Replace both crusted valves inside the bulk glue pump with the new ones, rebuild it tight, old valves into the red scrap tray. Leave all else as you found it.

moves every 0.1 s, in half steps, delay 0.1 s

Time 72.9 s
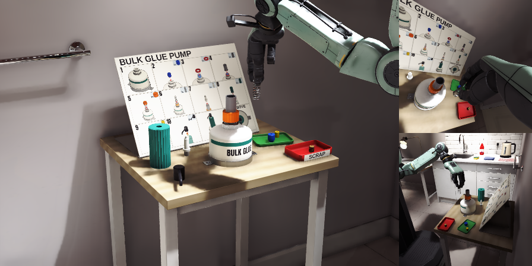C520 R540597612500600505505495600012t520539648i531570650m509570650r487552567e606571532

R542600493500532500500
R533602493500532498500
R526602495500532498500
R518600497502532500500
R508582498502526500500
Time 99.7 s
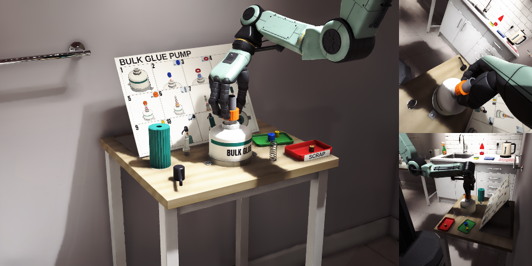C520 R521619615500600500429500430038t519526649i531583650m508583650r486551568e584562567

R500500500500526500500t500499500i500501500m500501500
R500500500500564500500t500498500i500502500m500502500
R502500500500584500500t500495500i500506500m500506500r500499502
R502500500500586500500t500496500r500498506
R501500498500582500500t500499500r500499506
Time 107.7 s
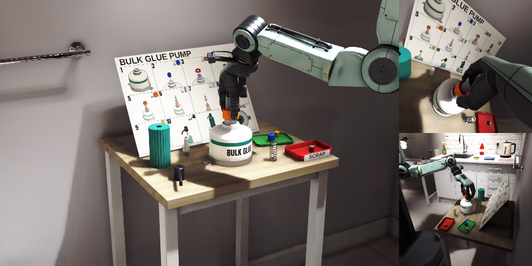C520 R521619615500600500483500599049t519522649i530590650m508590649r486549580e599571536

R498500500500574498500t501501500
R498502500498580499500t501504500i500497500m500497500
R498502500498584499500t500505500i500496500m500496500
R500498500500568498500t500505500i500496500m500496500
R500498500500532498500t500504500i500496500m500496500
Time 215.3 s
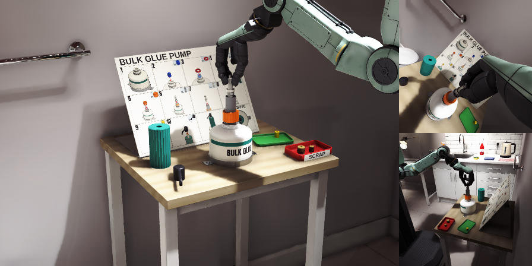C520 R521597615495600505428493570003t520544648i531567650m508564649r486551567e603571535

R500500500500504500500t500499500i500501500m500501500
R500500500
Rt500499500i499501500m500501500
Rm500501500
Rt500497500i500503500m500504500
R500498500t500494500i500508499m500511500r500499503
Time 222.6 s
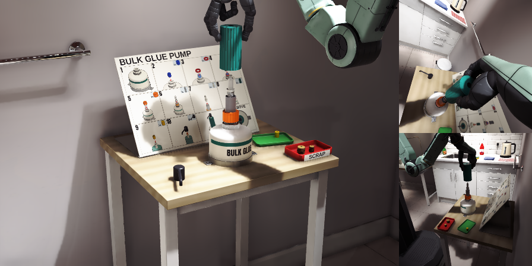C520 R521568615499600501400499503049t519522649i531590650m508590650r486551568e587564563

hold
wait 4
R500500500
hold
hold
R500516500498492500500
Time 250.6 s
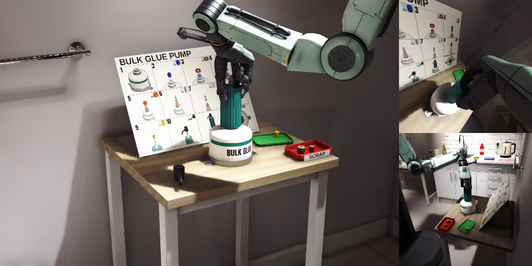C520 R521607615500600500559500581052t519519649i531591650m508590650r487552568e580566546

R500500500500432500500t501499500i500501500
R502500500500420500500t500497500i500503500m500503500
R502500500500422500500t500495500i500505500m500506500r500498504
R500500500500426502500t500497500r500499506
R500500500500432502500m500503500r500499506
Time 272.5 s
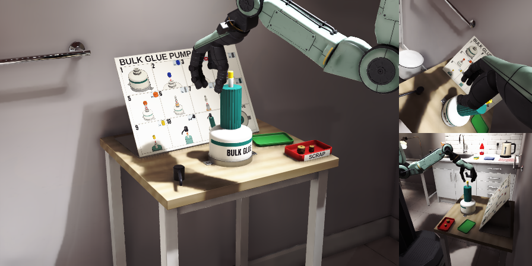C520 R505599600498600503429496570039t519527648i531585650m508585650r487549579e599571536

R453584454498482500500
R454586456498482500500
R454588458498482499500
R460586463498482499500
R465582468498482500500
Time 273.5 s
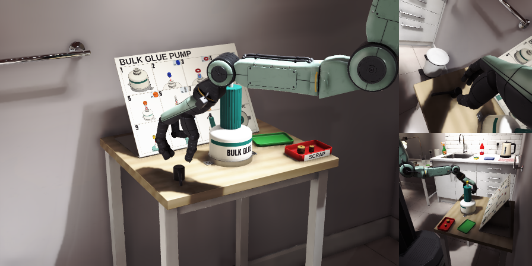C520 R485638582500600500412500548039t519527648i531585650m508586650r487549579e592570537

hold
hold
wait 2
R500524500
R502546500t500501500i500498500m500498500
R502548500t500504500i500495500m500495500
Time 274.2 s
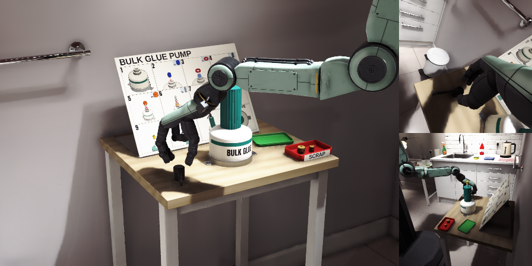C520 R486640582500600500412500548039t519527648i531585650m508586650r487549579e592570537

R500540500
R500522500t500503500i500495500m500495500
R500506500502498500500t500503500i500495500m500495500
Ri500495500m500495500
R500500500500500500500t500503500i500495500m500495500
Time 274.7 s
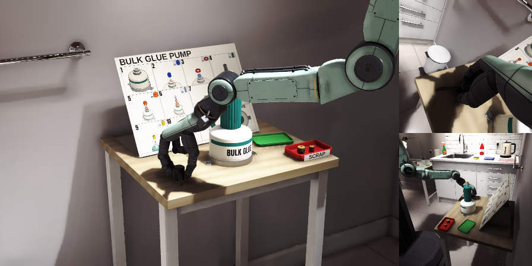C520 R486649582500600500412500547026t519532648i531577650m508578650r487549579e591570538

Rt500503500i500495500m500495500
Rt500499500i500500499m500495500
Ri500501499m500495500
Rt501504499i500497499m500499499
Rt501511498i499493499m500498498r500500498
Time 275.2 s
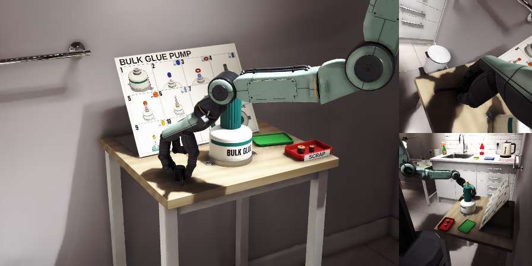C520 R486649582500600500412500548023t519531649i531575649m508571650r487549579e591570538

Rr500500496
Rt501511498m499497499
Rt501511498i499494499m499496499r500500497
Ri499493498m500496498r500500497
R500500500t501511497r500500497
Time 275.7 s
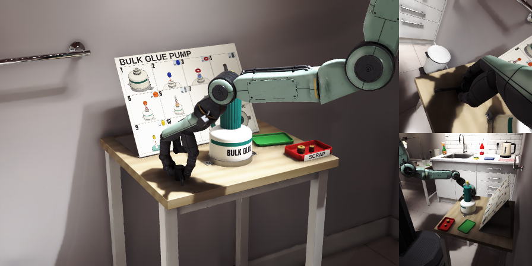C520 R486648582500600500412500548020t519534648i531574650m508572650r487549575e591570538

R500498500t501512497m500496498r500501497
R500484500r500501497
R500464500500496500500t502512497i499493498r500501497
R502442501500492500500t502513497r500501497
R506424507500490500500i499492498m500495498
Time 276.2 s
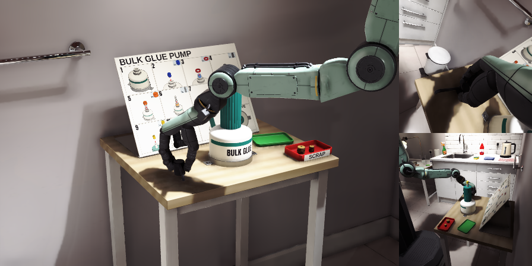C520 R486643582500600500411500546020t519534648i531574650m508572649r487550570e592570538

R514412513500490500500r500501498
R519408518500488500500t502515496i498491497r500501499
R525408525500486498500
R528408530500486498500
R534410535498488499500
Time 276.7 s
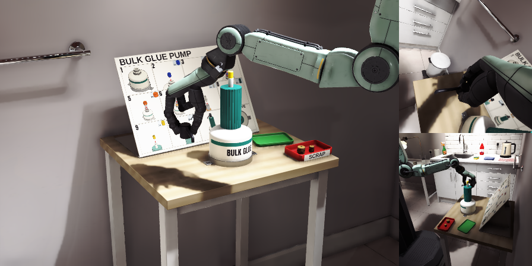C520 R491618587500600501406499535020t519534648i531574650m508572649r487551568e595570537

R537414540498488499500
R542420543500486498500
R544422544500486498500
R548426550500488498500
R551430553500488498500
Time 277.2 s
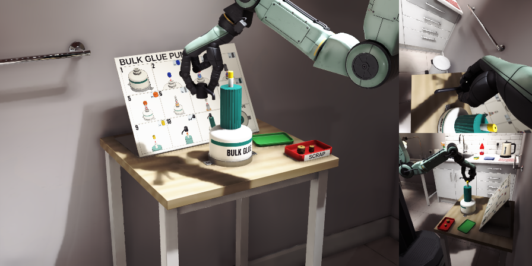C520 R501597596499600500403499524020t519534648i531574650m508572649r487551568e594570542

R556436556500488498500
R559444559500488498500
R556464556500488498500
R548482550500490498500
R531504533500492498500
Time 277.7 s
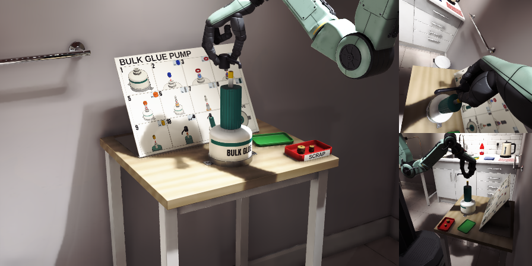C520 R517581613499600500401499512020t519534648i531574650m508572649r487551568e591568553

R517518516
R505516505
hold
hold
hold
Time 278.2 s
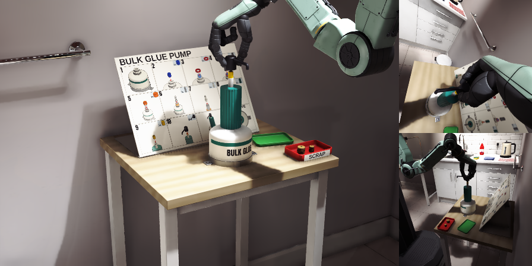C520 R520584616500600500400500509020t519534648i531574650m508572649r487551568e592567555

hold
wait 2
R501504498500502500500
R501508498500506500500t503515497i498490497
R501512498500508500500
R502514500500510500500
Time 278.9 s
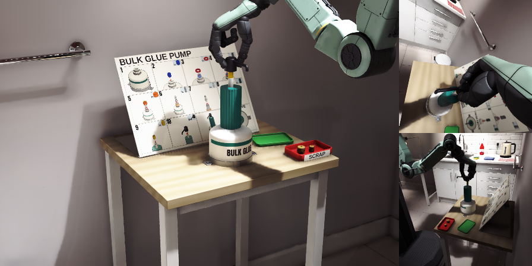C520 R520585616500600500401500512020t519534649i531574650m508572649r487551568e592568554

hold
R500502500
hold
hold
R500506500t504524492i498485495m499492497
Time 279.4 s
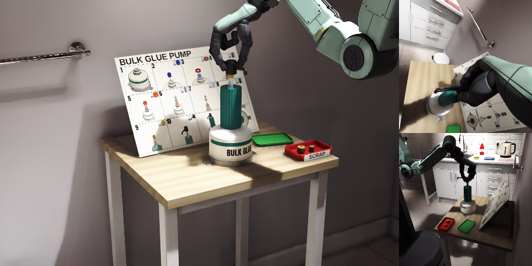C520 R521586616500600500401500516020t519534649i531574650m508572649r487551568e593568552

R500514500t505533487i497481492m499487494
R500518500t505534487i497480492
R500518500t505534487i497478492m499485494
R500516500
R500516500i496478492
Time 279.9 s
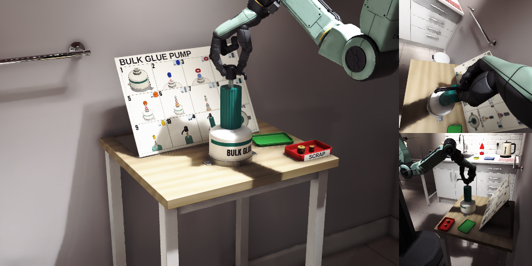C520 R521590616500600500401500516018t519535648i532574650m508571649r487551568e594569551

R502522500
R501526498
hold
R500522500t504534487i496481493m499484492
hold
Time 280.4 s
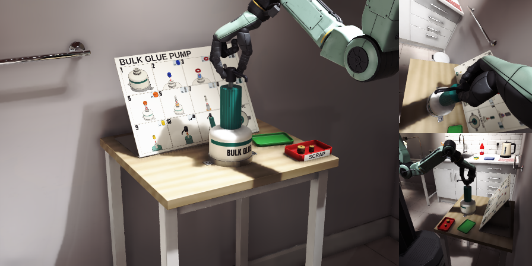C520 R520592616500600501401499515018t519535648i532573650m508571649r487551568e595569550

hold
R502510500500502498500t503526491i497486495m499488494
R502504500t501509498i499495499m500496499
R500504500500502500500t500499500i500501500m500501500
hold
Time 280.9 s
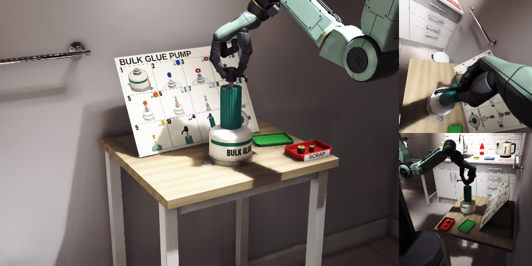C520 R521592616500600500401500516019t518534648i532573650m508571649r487551568e594569550

Ri500501500
Rt501500500i500501500m500501500
R500502498i500501500
R500484498t500496500i500506500m500506500r500499501
R500460500t501492500i499509500m500512500r500498506
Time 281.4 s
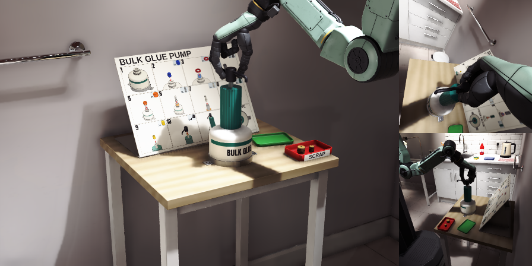C520 R521592616500600500401500517023t519532649i532576650m508574650r487551568e595569549

R503432497500504500500t501490500i499510500m500513500r500497508
R510410491498510500500t501491500i499510500m500512500r500498508
R527410475498518499500t500491500i499510500m500510500r500500506
R546422455500526498500t500490500i499510499m500510500
R559444439500528500500t500489500i500510499m500510500r500500502
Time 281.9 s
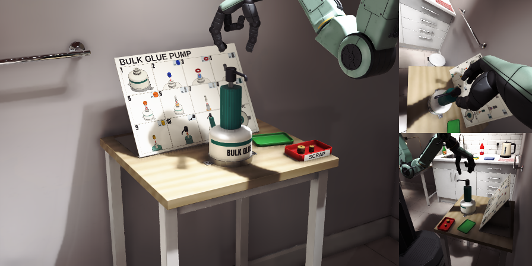C520 R525571612500600500404500527055t519518649i531593650m508592650r487548578e592568553

R564466434498526500500t500489500i500510500m500511500
R554482447498520499500i500508500m500508500
R536494464500512498500t500497500
R518500481500506498500i500502500
hold
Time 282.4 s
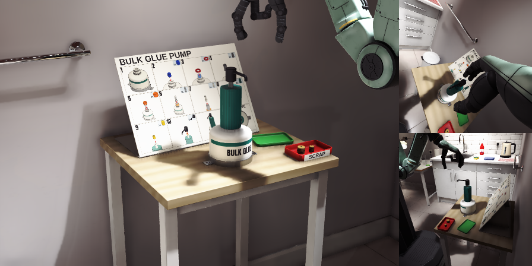C520 R538564598499600501411499545080t519506649i531605650m508605650r487548579e600571542

hold
R500500500
hold
hold
hold
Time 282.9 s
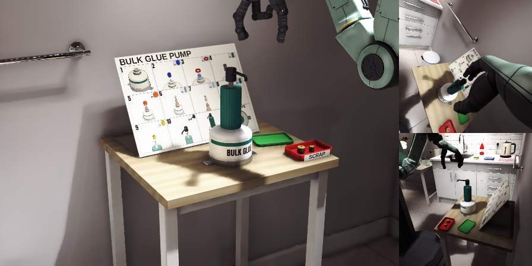C520 R539564598500600501411500545080t519506649i531606650m508605650r487548579e600571541

hold
hold
hold
hold
hold
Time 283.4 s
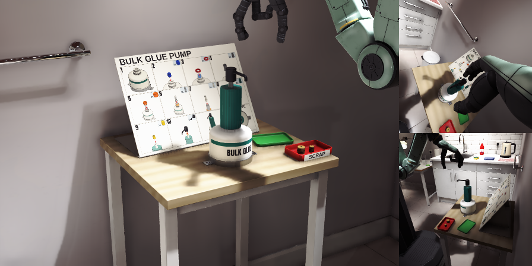C520 R539564598500600500411500545080t519506649i531606650m508605650r487548579e600571541

done
